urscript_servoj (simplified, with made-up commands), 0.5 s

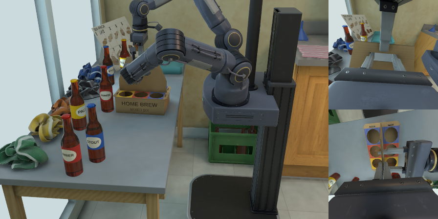R joints -25 39 12 82 -26 74 47, 467 3 249, 1 -1 -100, 3 100 -1, 3. L joints 33 54 40 101 40 48 53, 467 3 211, -3 -99 -17, -100 3 0, 51. Torso joints 533. Base. Camera 177 1523 719, 11 -90 -43, -99 -12 -1
right: servoj([-0.4385, 0.6792, 0.2041, 1.4302, -0.4457, 1.2853, 0.8248])
right: rq_move(248)
left: servoj([0.5717, 0.9378, 0.6955, 1.7691, 0.6993, 0.8385, 0.9255])
left: rq_move(136)
set_torso([0.533])
set_base([0.000, 0.000, 0.0000])

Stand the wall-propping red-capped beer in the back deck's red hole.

right: servoj([-0.4417, 0.6793, 0.2112, 1.4327, -0.4413, 1.2807, 0.8202])
right: rq_move(255)
left: servoj([0.5697, 0.9323, 0.6892, 1.7675, 0.6941, 0.8411, 0.9304])
left: rq_move(157)
set_base([0.000, 0.000, 0.0002])
